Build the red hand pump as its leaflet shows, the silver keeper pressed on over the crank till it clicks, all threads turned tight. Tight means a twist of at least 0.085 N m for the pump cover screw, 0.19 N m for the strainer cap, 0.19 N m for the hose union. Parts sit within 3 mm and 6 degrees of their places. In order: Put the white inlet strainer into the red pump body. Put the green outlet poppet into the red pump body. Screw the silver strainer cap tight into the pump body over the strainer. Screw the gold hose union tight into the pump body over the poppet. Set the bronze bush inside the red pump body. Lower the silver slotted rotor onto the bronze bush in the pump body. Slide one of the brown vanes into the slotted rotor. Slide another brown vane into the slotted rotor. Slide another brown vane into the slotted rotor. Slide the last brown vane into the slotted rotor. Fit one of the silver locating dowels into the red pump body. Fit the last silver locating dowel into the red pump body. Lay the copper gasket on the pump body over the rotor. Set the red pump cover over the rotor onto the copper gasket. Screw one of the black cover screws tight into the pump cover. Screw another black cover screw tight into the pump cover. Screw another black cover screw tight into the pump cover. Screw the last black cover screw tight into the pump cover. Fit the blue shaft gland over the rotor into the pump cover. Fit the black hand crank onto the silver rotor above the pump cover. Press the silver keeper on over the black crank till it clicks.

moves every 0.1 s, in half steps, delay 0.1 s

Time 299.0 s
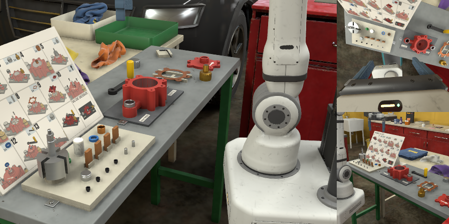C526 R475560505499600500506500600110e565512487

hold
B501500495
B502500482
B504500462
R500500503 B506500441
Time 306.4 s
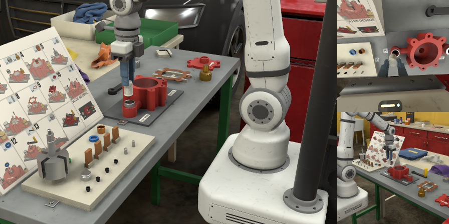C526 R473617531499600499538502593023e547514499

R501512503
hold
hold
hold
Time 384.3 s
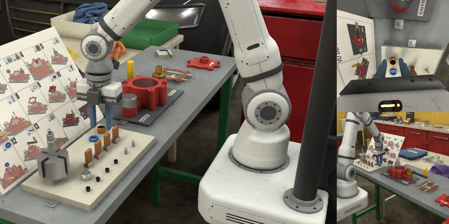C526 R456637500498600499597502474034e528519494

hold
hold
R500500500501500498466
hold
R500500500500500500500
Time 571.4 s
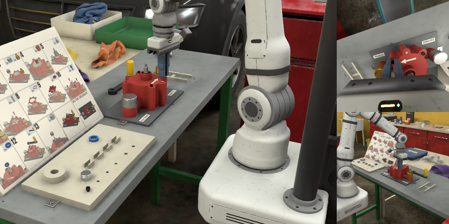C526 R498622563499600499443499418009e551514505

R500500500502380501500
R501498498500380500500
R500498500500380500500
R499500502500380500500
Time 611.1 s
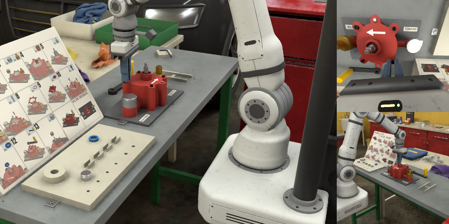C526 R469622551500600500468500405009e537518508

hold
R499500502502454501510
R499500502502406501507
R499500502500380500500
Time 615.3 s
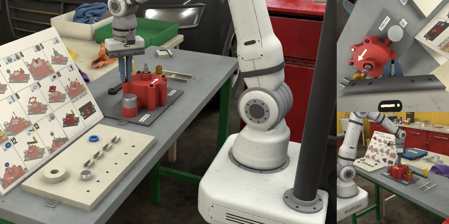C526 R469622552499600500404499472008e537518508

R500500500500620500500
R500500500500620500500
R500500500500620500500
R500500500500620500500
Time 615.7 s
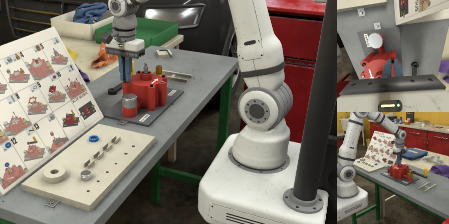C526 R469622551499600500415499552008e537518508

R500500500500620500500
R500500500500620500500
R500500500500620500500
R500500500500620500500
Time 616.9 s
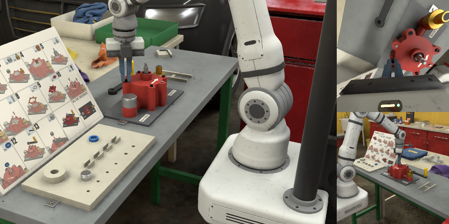C526 R469622551499600500600501508008e537518508

R501500503500620500500
R501500503500620500500
R502500501500620500500
R502500501502620501500
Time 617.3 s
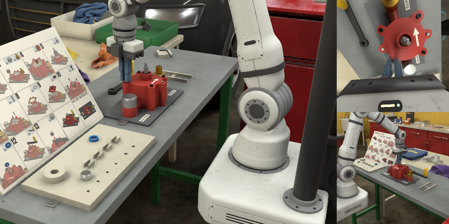C526 R469622551499600500573501431008e537518508

R502500501501620498500
R502500501501620498500
R502500501500612500500
R502500501500574500500
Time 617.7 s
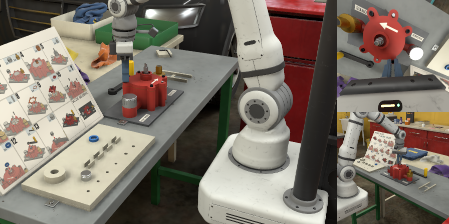C526 R469622551499600500498500400008e537518508

R502500501500532500500
hold
hold
R502500501501452498510
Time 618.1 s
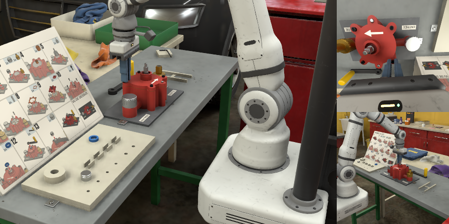C526 R469622551499600500465500406008e537518508

R502500501501406498508
R502500501500380500500
R500500500500378500500
R500498500500378500500
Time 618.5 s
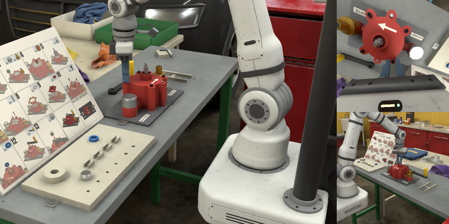C526 R469622552499600501515501401016e537518508

R500500500500380500500
R500500500500380500500
R500500500500380500500
R498498499500380500500
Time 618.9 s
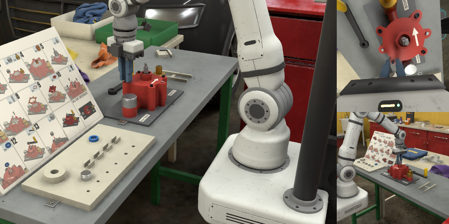C526 R469622552499600501584501445016e537518508

R500498500500380500500
R500500500500380500500
R500500500500380500500
R500500500500380500500
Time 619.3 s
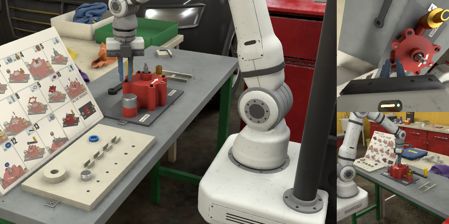C526 R469622552498600500597501526016e537518508

R500500500500380500500
R501500498500380500500
R500500500500380500500
R500500500500380500500
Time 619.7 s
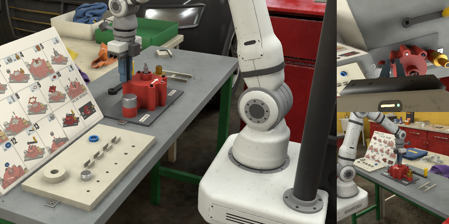C526 R469622551498600500546501589016e537518508

R500500500500380500500
R502500501500380500500
R502500501502380501500
R500500500502380501500
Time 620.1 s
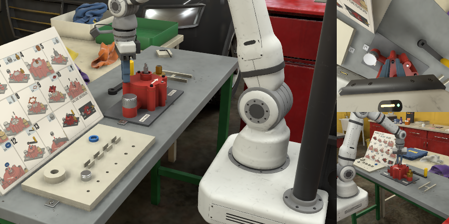C526 R469622551499600499465501594016e537518509

R501498498500380500500
R500498500501380498500
R500500500500380500500
R500500500500380500500
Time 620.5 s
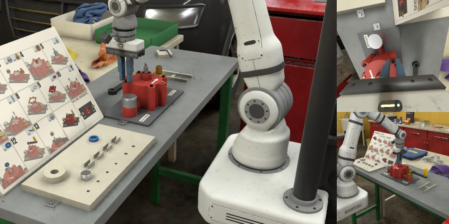C526 R469622552500600500407500536016e537518508

R500500500500380500500
R500500500500380500500
R500500500500386500500
R500500500500426500500
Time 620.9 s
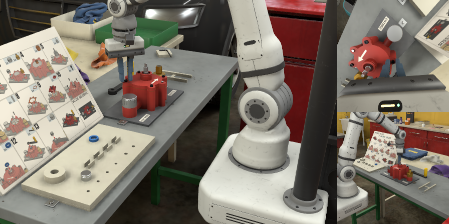C526 R469622551500600500411500455016e537518508

R500500500500470500500
hold
hold
R500498500499502502484
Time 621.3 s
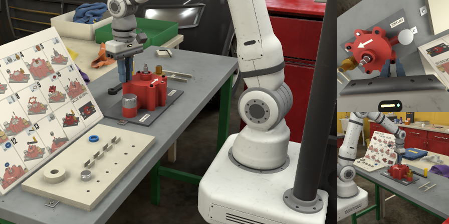C526 R469622551500600500430500428016e537518508

R500498500499510502500
R502500501500546500500
R500500500500588500500
R500500500500612500500
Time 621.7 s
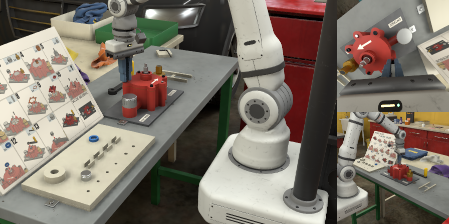C526 R469622551499600500422500438009e537518508

R500500500500620500500
R500500500501620498500
R500500500500620500500
R500500500500620500500
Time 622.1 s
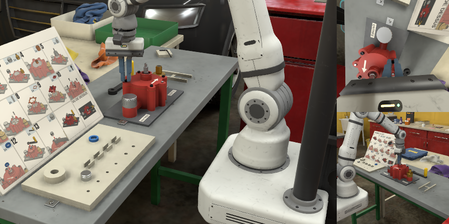C526 R469622551499600500401499513008e537518508

R500500500500620500500
R500500500500620500500
R500500500500620500500
R500500500500620500500
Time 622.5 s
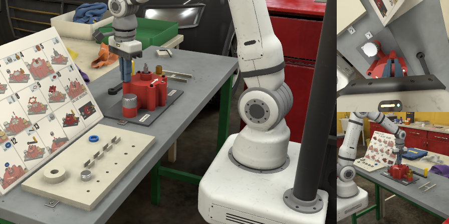C526 R469622551499600500443499582008e537518508

R500500500500620500500
R500500500500620500500
R500500500500620500500
R500500500500620500500
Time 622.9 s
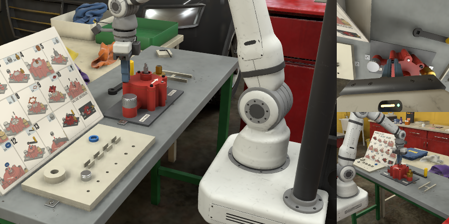C526 R469622551499600500523500597008e537518508

R500500500500620500500
R500500500499620502500
R500500500499620502500
R500500500500620500500
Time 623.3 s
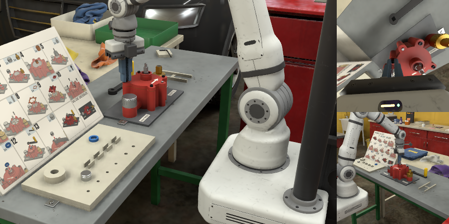C526 R469622551499600500588501548008e537518508

R500500500500620500500
R500500500500620500500
R500500500500620500500
R502500501500620500500
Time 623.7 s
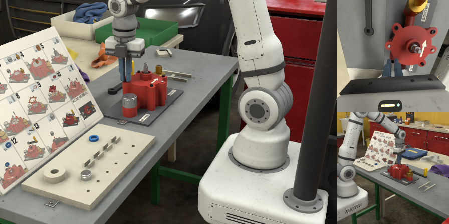C526 R469622551499600500594501467008e537518508

R502500501500620500500
R502500501500620500500
R502500501502620501500
R502500501500620500500
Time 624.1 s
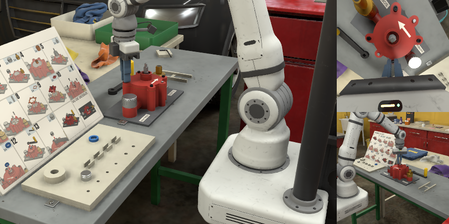C526 R469622551499600500539500408008e537518508

R502500501500614500500
R502500501500574500500
R502500501501530498500
hold
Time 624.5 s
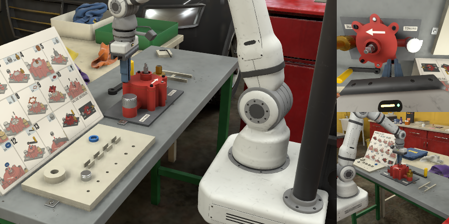C526 R469622551499600500468500405008e537518508

hold
R500500500500454500510
R500500500500406500508
R500500500500380500500
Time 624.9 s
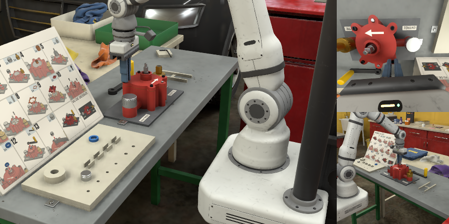C526 R469622551499600500474500403008e537518508

R500500500500380500500
R500500500500380500500
R500500500500380500500
R500500500500380500500
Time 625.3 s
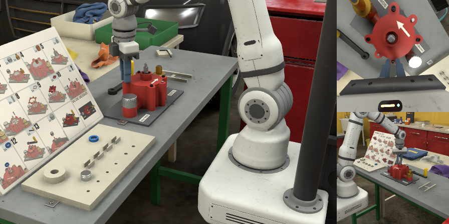C526 R469622551499600500554501416016e537518508

R500498500500380500500
R502498501500380500500
R500500500500380500500
R500500500500380500500
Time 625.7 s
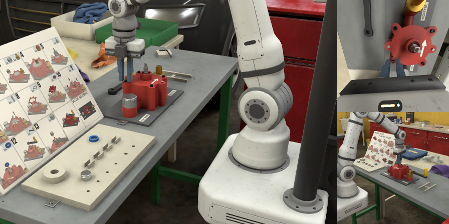C526 R469622552499600501599501484016e537518508

R500500500500380500500
R500500500500380500500
R500500500500380500500
R500500500500380500500
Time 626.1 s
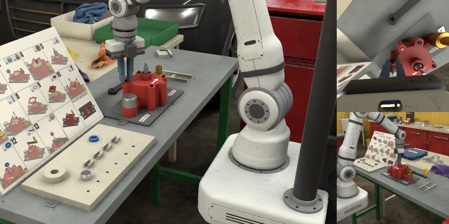C526 R469622552498600500578501563016e537518508

R500498500500380500500
R501500498501380498500
R500500500501380498500
R500500500500380500500
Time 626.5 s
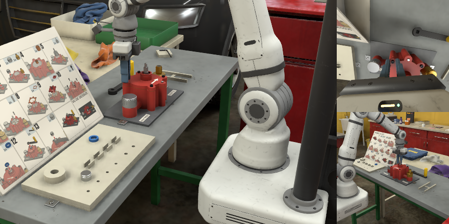C526 R469622551499600500506500600016e537518508

R502498501500380500500
R502500501500380500500
R500500500500380500500
R500500500500380500500
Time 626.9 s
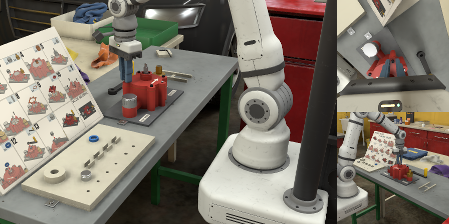C526 R469622552499600500430500571016e537518508

R500500500500380500500
R500500500500380500500
R500500500500380500500
R500500500500380500500
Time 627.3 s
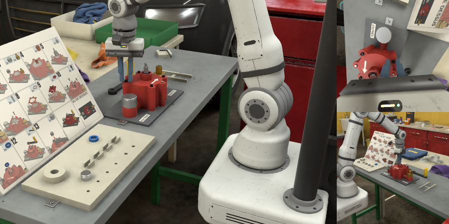C526 R469622552500600500400500495016e537518508

R500498500500388500500
R500498500500426500500
R500500500500468500500
hold
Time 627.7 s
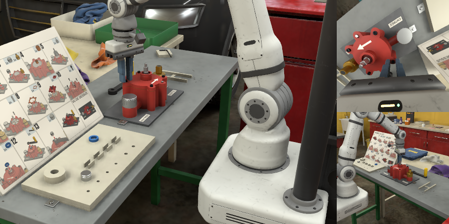C526 R469622552500600500428500430016e537518508

R500500500
hold
R500498500500502500484
R500500500
R500500500500526500500
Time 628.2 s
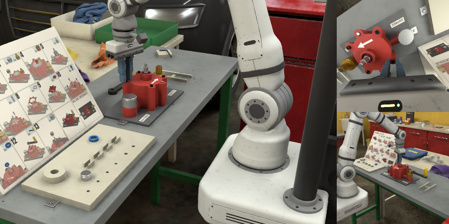C526 R469622552500600500430500428016e537518508

R500500500500570500500
R502500501500604500500
R500500500500618500500
R500500500500620500500
